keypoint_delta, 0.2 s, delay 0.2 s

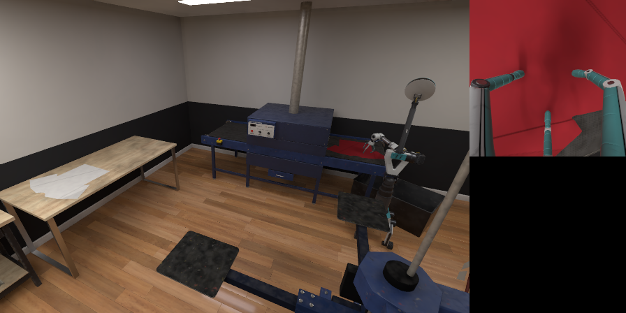R 1970 1387 3028, -4 94 34, 81 -17 56, 119, tips 0 -64 199, 57 33 199, -59 35 199. Base. Camera 2251, 0 44 90, 100 0 0

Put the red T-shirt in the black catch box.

R500506500514497509486503490t500509501i492495501m508496501
